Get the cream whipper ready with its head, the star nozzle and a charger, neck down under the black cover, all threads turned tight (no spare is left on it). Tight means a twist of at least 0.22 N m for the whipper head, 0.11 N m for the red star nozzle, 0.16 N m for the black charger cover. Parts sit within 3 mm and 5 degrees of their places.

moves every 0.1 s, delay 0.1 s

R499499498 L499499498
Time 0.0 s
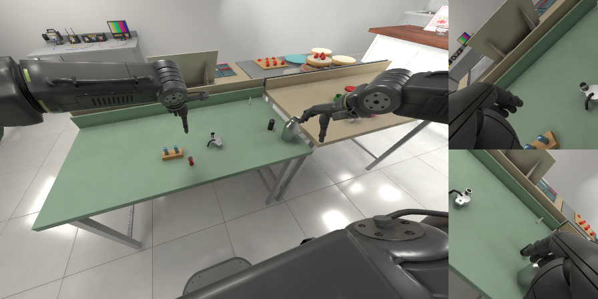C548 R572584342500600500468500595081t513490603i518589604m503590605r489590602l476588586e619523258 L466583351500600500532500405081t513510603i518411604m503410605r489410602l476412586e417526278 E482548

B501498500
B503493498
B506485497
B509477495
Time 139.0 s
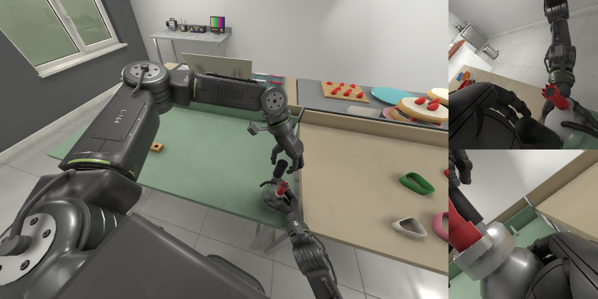C548 R546631308432520571572500569072t515496604i519580605m505580605r491581603l479577591e576625188 L546596316500600499424500565050t517492605i521429606m503429605r492465550l482467545e456542330 E527548

R502498497t499492498i499508499m499509500r499507500l498510495 L499459499500491500500t497502500i499497499m502498499r500502503l500500503
R504497494t498498500i499502500m499501500r499503499l498505498 L499456499500493500500r500501503
R511496488t499500500i499500500m499500499r499502499l498504498 L499461499m500501500
R518494480t499502501r500499499 L500469499l500500501
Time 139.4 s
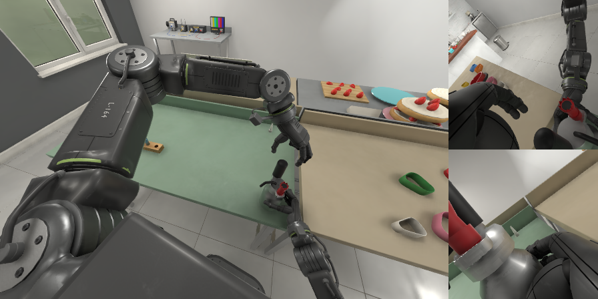C548 R547631307432520571572500569081t513491603i518586605m504586606r490586603l478584588e577624187 L546583316500600500418500557061t513498604i520425605m505424605r492467554l482467548e454534329 E527548

R526490472m500501500 L500481499r500500501
R530487467
R531481466 Lr500499501l501500501
R528477469 L499499499
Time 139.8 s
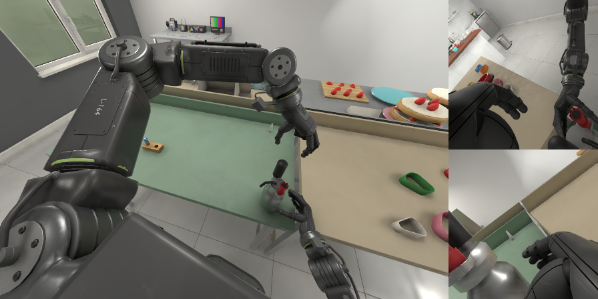C548 R556628298432520570572500569080t513493604i518586605m504586605r490586602l478584588e585616176 L546577316500600499417500556060t513497604i520424605m505424605r492467555l481467549e454533328 E527548

R521477476
R514481484l499502499 Ll500501500
R507488491
hold
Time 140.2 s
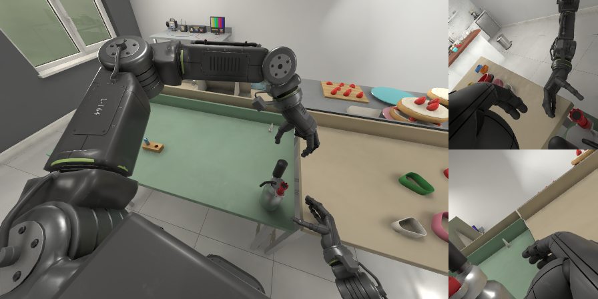C548 R563620290432521570572500569080t513493604i518586605m504586605r490586602l477584588e590608170 L546577316500600499417500556060t513497604i520424605m505424605r492466555l482467550e454533328 E527548

hold
hold
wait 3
R498500500 L498500499
hold
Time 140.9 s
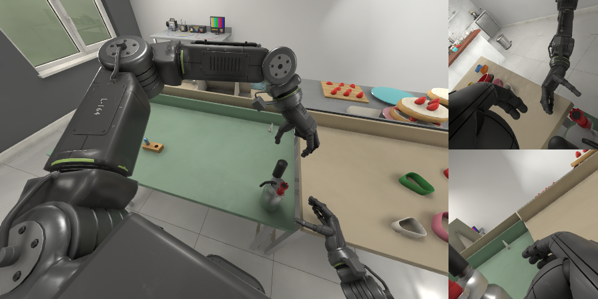C548 R564620290432520571572500569080t513493604i518586605m504586605r490586602l477584588e590608169 L546577316500600499417500556060t513497604i520424605m505424605r492466555l482468550e454533328 E527548

hold
hold
hold
hold
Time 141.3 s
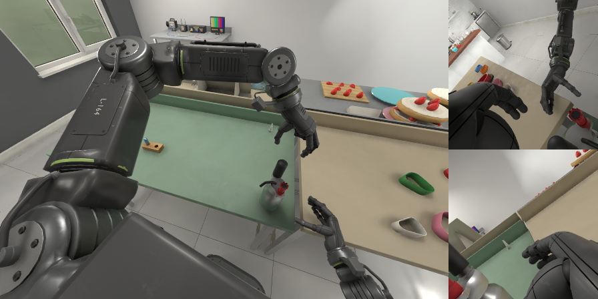C548 R563620290432520571572500569080t513493604i518586605m504586605r490586602l477584588e590608169 L546577316500600499417500556060t513497604i520424605m505424605r492466555l482468550e454533328 E527548

hold
hold
hold
hold
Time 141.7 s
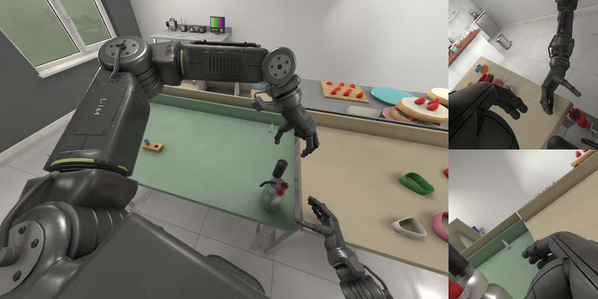C548 R563620290432520571572500569080t513493604i518586605m504586605r490586602l477584588e590608169 L546577316500600499417500556060t513497604i520424605m505424605r492466555l482468550e454533328 E527548

hold
hold
hold
hold
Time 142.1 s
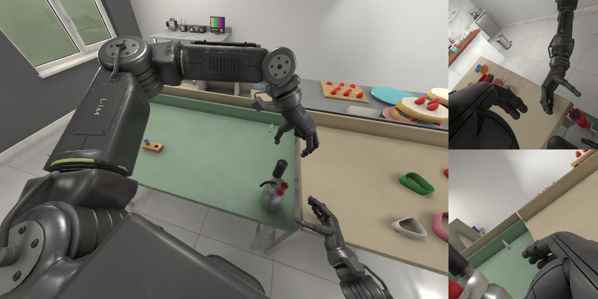C548 R563620290432520571572500569080t513493604i518586605m504586605r490586602l477584588e590608169 L546577316500600499417500556060t513497604i520424605m505424605r492466555l482468550e454533328 E527548

done
